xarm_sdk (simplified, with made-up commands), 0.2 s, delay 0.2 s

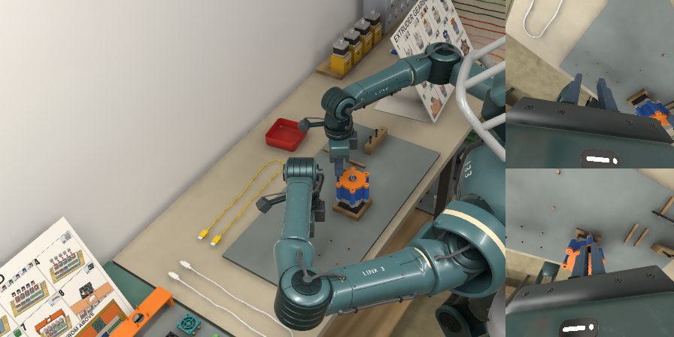R 461 22 128, 0 0 -100, 62 -78 0, 7. L 376 265 144, 0 0 -100, 57 -82 0, 29. Base. Camera -209 940 1193, 54 -50 -68, -74 -66 -10
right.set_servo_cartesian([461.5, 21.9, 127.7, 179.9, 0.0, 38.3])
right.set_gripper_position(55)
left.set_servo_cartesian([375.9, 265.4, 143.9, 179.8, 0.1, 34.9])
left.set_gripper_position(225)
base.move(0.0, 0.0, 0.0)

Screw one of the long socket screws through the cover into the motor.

right.set_servo_cartesian([460.8, 21.1, 127.6, 179.9, 0.0, -18.5])
right.set_gripper_position(0)
